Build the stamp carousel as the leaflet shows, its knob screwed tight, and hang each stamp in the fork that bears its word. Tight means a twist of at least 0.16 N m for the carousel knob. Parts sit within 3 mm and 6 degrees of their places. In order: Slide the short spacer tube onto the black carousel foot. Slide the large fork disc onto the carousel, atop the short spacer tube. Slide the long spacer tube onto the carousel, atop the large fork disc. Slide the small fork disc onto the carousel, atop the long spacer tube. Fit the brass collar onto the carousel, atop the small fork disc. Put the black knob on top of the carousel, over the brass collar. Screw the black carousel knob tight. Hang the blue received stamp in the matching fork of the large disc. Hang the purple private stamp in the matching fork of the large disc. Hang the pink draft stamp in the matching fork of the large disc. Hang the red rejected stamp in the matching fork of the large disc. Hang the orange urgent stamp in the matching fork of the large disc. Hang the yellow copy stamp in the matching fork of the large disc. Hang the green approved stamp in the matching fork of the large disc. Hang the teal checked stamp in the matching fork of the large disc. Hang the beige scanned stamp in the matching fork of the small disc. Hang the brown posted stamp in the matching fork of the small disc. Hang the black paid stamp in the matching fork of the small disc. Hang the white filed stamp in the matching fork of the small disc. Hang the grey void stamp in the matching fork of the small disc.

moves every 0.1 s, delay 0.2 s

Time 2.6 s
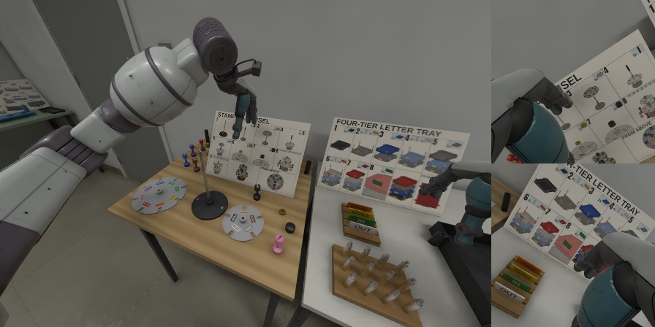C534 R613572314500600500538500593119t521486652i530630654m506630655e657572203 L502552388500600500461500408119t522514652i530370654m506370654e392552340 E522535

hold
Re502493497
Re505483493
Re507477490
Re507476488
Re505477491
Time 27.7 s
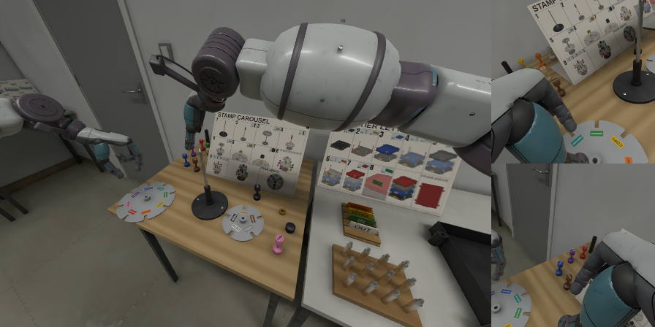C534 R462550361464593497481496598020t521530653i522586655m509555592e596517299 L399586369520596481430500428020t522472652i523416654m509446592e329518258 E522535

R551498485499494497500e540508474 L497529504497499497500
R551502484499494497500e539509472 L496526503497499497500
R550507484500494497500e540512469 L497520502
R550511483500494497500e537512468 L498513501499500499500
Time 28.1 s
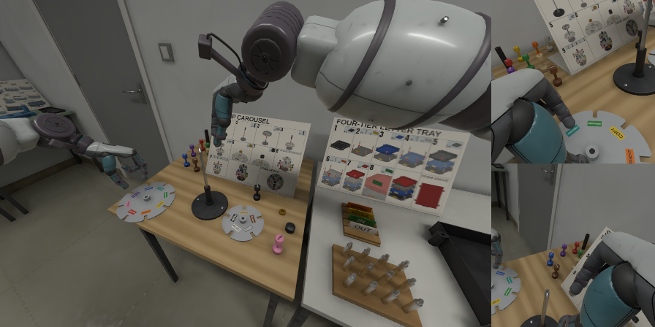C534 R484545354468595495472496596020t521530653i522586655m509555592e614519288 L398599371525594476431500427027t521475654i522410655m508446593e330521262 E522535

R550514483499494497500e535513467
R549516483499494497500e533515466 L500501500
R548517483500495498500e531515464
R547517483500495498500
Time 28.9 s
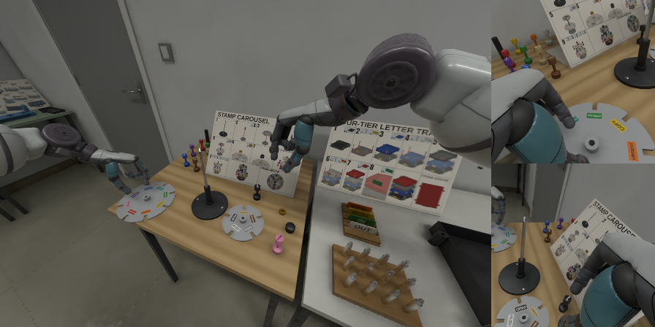C534 R526556340477597492456497590020t521530653i522586655m509555592e644532258 L397605371527593475431500427027t521475654i522410655m508446593e330523264 E522535

R547520482500495498500e518511459
R546520482500495498500e517511457
R546519483500495497500
R546520483500495497500
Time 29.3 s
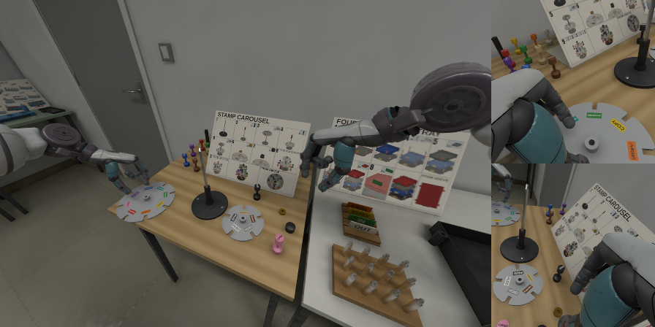C534 R547565332481598491450498586020t521530653i522586655m509555592e654537239 L397605371527593474431500427027t522475654i522410655m508446593e330523264 E522535

R545520483500495498500
R542519484500495498500
R535516486500496498500e506502469
R527512490500497498500
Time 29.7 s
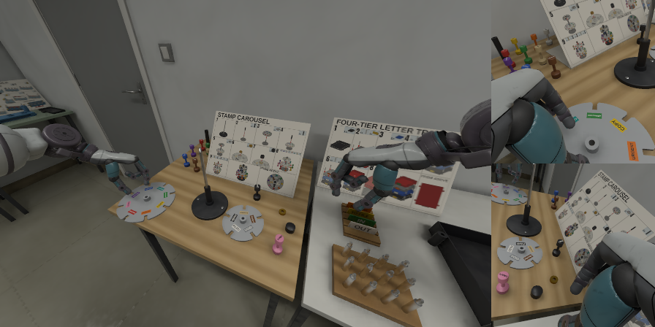C534 R567574324485598491443499582020t521530653i522586655m509555592e660543220 L397605371527593474431500427027t521475654i522410655m508446593e330523265 E522535

R519508493
R511505496499499499500
hold
R501500500
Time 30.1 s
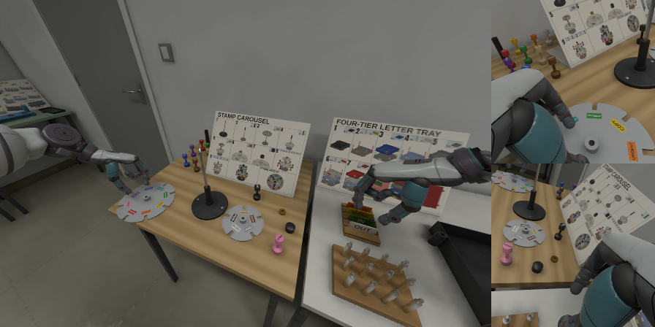C534 R580579320487599491439499579020t521530653i522586655m509555592e662544209 L397605371527593474431500427027t522475654i522410655m508446593e330523265 E522535

hold
R500500500
L501501500
L505505499
L508511497
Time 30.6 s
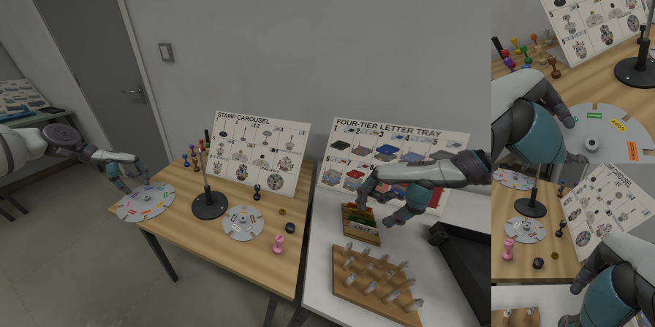C534 R581580319488599491439500579020t521530653i522586655m509555592e662544208 L397605371527593474431500427027t522475654i522410655m508446593e330523265 E522535

L511516496
L512518495
L510518495
L507515496
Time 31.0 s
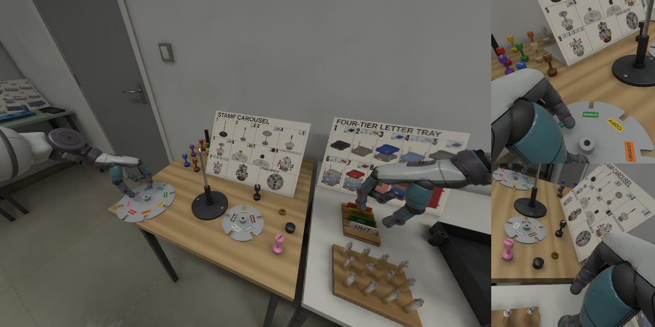C534 R581580319488599491439500579020t521530653i522586655m509555592e662544208 L400610370527593474431500427027t522475654i522410655m508446593e330524266 E522535

L504510497
L502506499
Lt500499499
hold
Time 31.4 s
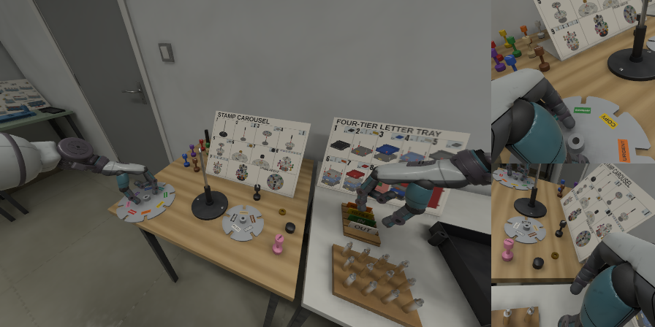C534 R581580319488599491439500579020t521530653i522586655m509555592e662544208 L403616368527593474431500427027t522475654i522410655m508446593e331525267 E522535

hold
Lt499499500
Lt499498500i500502500
Lt499494500i500506500
Lt500491500i501509500
Lt500488500i501510500
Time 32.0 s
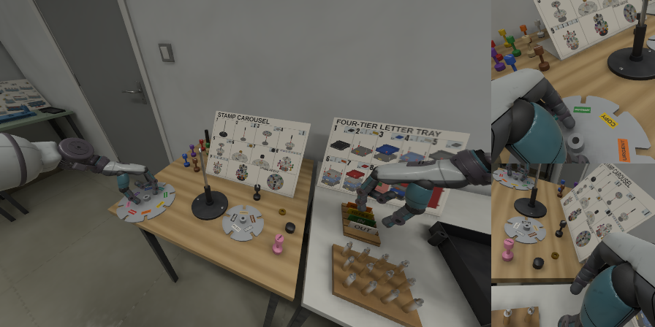C534 R581580319488599491439500579020t521530653i522586655m509555592e662544208 L403616368527593474431500427027t522475653i522410655m508446593e331525267 E522535

Lt499489500i501510500
Lt498489500i500504500
Lt498496500i500504500
Li500500501
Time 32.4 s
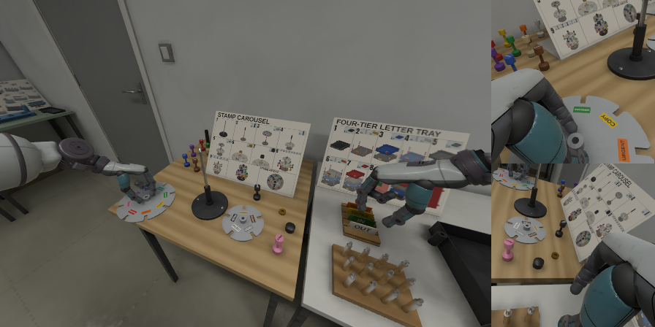C534 R581580319488599491439500579020t521530653i522586655m509555592e662544208 L403616368527593474431500427012t523466654i523421655m508446593e331525267 E522535

Lt499492498i501508498m500500499
Lt500482494i503517494m500501496
Lt501477492i504521492
Lt500480493i503519493m500500496
Lt500477493i503522492m500500496
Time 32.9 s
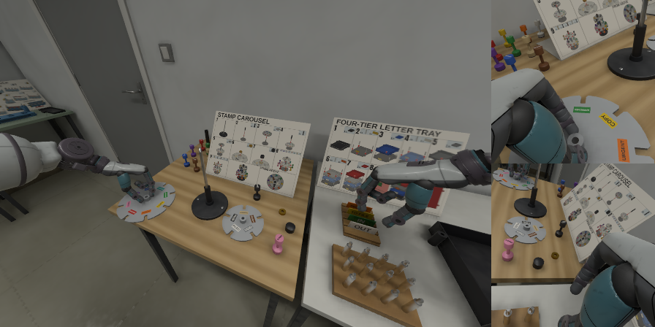C534 R581580319488599491439500579020t521530653i522586655m509555592e662544208 L403616368527593474431500427007t523462654i524425655m508446592e331525267 E522535

Lt501476492i504523491m500500496
Lt501475492m500500496
Lm500500496
hold
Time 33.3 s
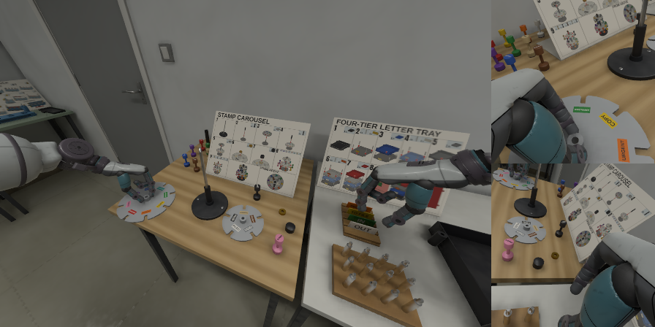C534 R581580319488599491439500579020t521530653i522586655m509555592e662544208 L403616368527593474431500427006t523462653i524425654m508446586e331525267 E522535

L501500500t500477493i503522492m500500496
L501495500
L502486500
L505474499t502480494i503520493m500498498
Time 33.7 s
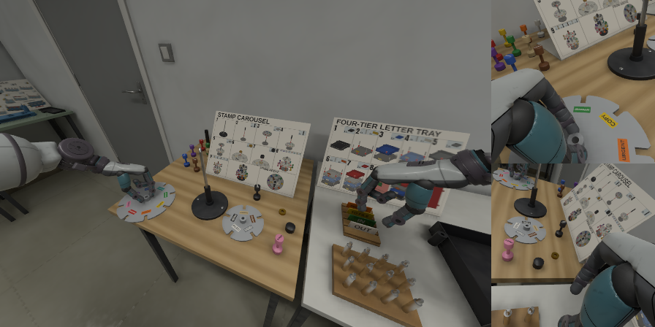C534 R581580319488599491439500579020t521530653i522586655m509555592e662544208 L403616368527593474431500427006t523461653i525425655m508446582e331525267 E522535

L508464499t503482495i502518494
L512456498t504483495i502517494
L514452498
L516451498
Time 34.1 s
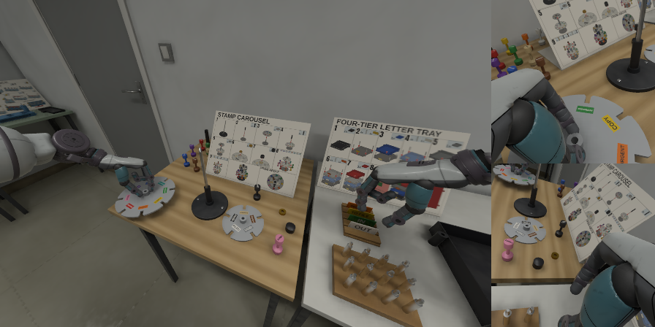C534 R581580319488599490439500579020t521530653i522586655m509555592e662544208 L406606368527593475431500427006t521461653i524425655m508444578e330522265 E522535

L516452498e499500496
L517452498
L518452498
L518452498
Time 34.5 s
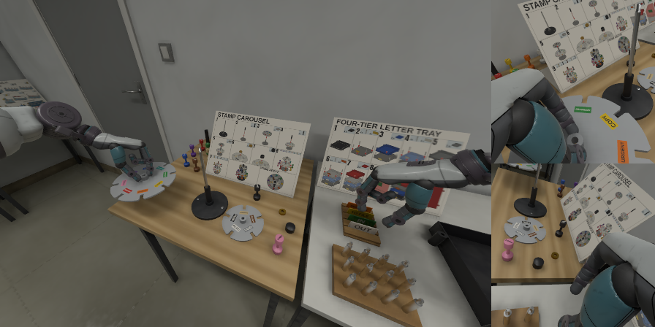C534 R581580319488599490439500579020t521530653i522586655m509555592e662544208 L412585367527593475431500427007t522461653i524425655m508444578e330520262 E522535

L520453498
L522454498
L524456497
L527458497
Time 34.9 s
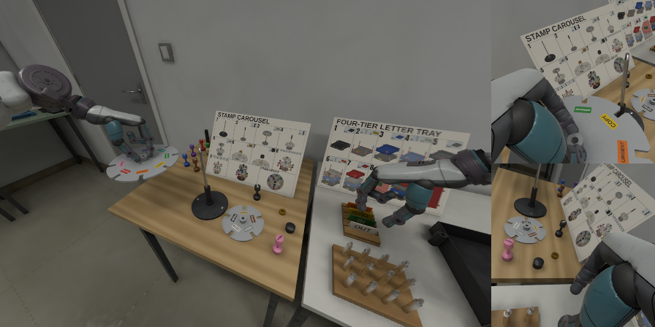C534 R581580319488599490439500579020t521530653i522586655m509555592e662544208 L420564366527593475432500427007t522461653i524425655m508444578e330520263 E522535

L533463497
L540471496
L545481495
L548491496
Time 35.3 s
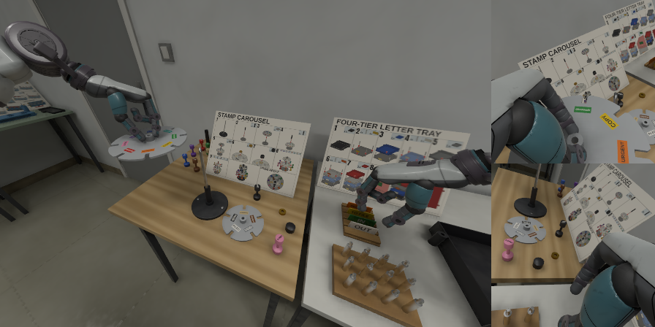C534 R581580319488599490439500579020t521530653i522586655m509555592e662544208 L432546365527593475432500427007t522461653i524425655m508444578e332525272 E522535

L549499496
L545506496
L538511496e514515525
L527515497
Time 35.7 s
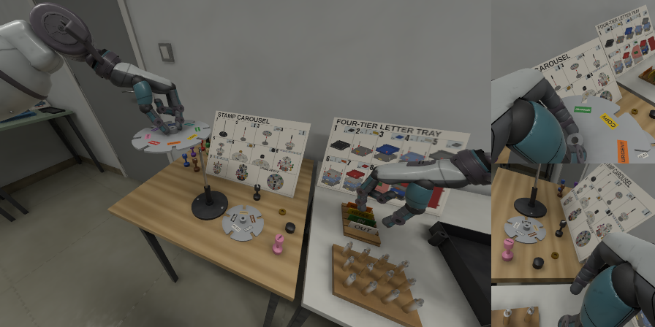C534 R581580319488599490439500579020t521530653i522586655m509555592e662544208 L452541363527593475432500427007t522461653i524425655m508444578e339536289 E522535

L516514498
L507511499500499500500
L502506499t504483495
hold
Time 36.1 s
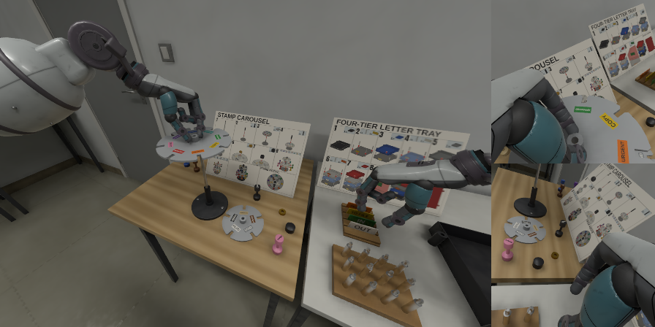C534 R581580319488599490439500579020t521530653i522586655m509555592e662544208 L465547362527593475432500427007t522461653i524425655m508444578e344541297 E522535

L500500500
hold
hold
L500500500500501500500
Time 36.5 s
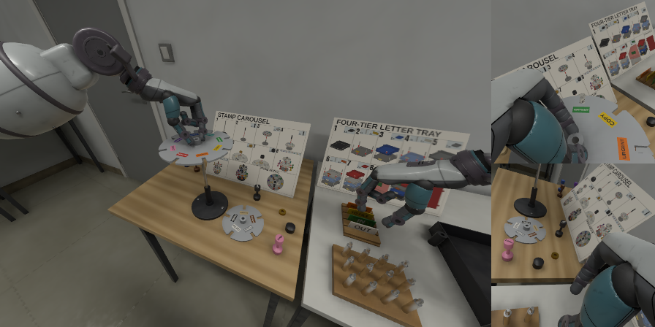C534 R581580319488599491439500579020t521530653i522586655m509555592e662544208 L466549361527593475432500427007t524462653i524425655m508444578e344541297 E522535

L502501501500502500500
L504502502500503500500
L504504502
L501504501
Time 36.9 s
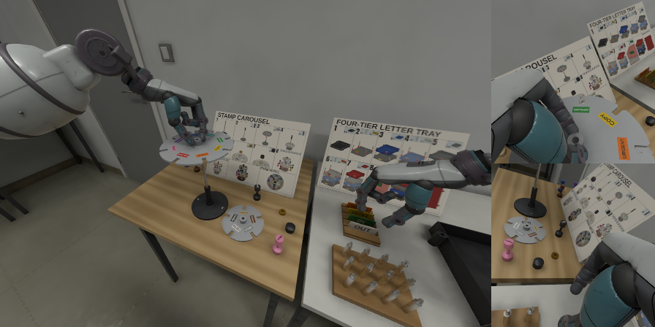C534 R581580319488599491439500579020t521530653i522586655m509555592e662544208 L466550362527593474431500428007t524462653i524425655m508444578e344542298 E522535

L500504500
L499504499501500500500
L500505500
L500504500
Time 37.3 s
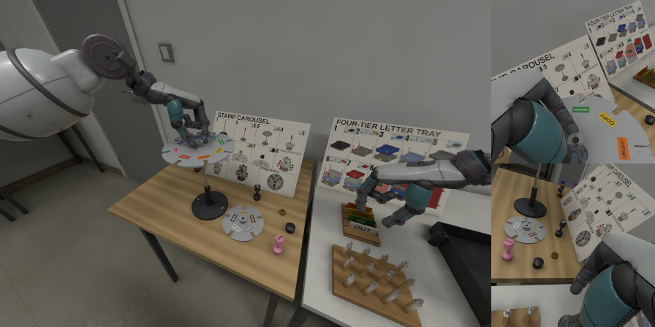C534 R581580319488599491439500579020t521530653i522586655m509555592e662544208 L467552362527593474430500429007t524462653i524425655m508444578e345543299 E522535

L500504500
L500504500t501482495
L500505500
L500505500
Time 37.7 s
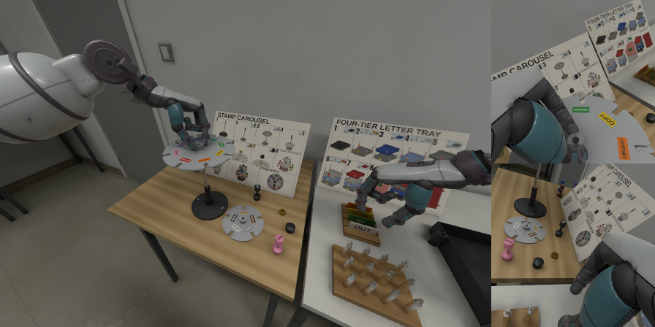C534 R581580319488599491439500579020t521530653i522586655m509555592e662544208 L467554362526593475430500429007t524462653i524425655m508444578e344542297 E522535

L500503500
hold
hold
L500500500
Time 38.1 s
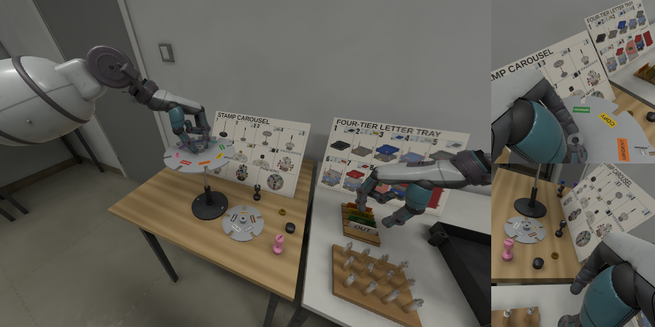C534 R581580319488599491439500579020t521530653i522586655m509555592e662544208 L467556362526593475430500429007t523462653i524425655m508444578e344542297 E522535

L500506500
L500513500
L500524500
L500534500
